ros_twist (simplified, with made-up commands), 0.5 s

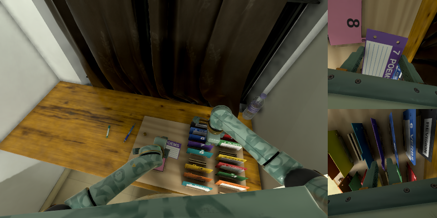R 381 -248 875, 0 0 -100, 95 -30 0, 20. L 367 -27 872, 50 -25 -83, 77 -32 55, 75. Base. Camera 96 -7 1541, 60 -5 -80, -9 -100 0

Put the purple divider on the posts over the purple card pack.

right_twist: {linear: {x: 0.001, y: -0.001, z: -0.001}, angular: {x: 0.00, y: 0.00, z: 0.00}}
right_gripper: {position: 0.020}
left_twist: {linear: {x: -0.034, y: 0.072, z: -0.038}, angular: {x: 0.28, y: 0.64, z: 0.10}}
left_gripper: {position: 0.072}
cmd_vel: {linear: {x: 0.000, y: 0.000}, angular: {z: 0.000}}
